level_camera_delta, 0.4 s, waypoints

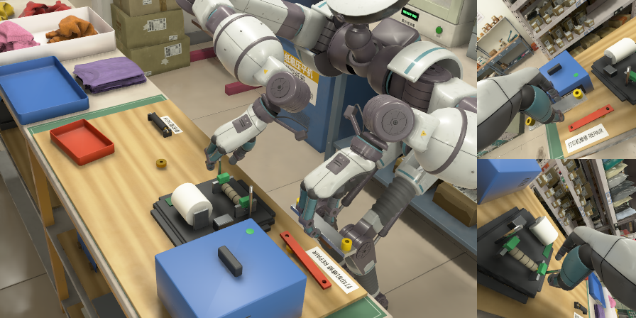R -11 841 1189, -26 90 35, -87 -6 -50, 24, tips 22 27 153, 22 90 155, 9 54 93. L 193 781 907, 0 100 0, 85 0 53, 25, tips 21 -35 156, 31 -81 157, 4 -81 157. Base. Camera 1815, 2 57 82, 100 -3 0

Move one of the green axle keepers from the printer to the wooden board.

R502537499500500500501t500499500i500499500m500500500 L501499499500500500485t500462488i499517495m502518493 B500500500
